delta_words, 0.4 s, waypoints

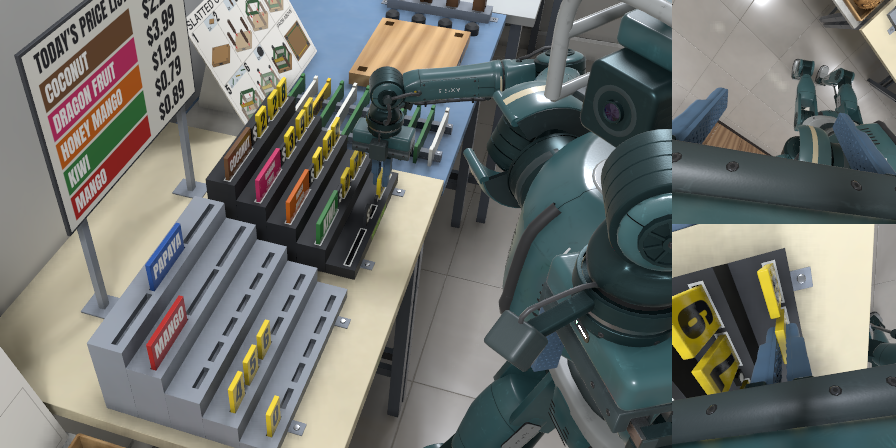R 101 966 1211, 0 100 1, 95 0 -32, 7. L 182 482 327, 0 100 0, -21 0 98, 110. Base. Camera 1025, 1 67 74, 100 -1 0

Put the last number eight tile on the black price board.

R tipaway 0 open 21 L right 0 B500500500
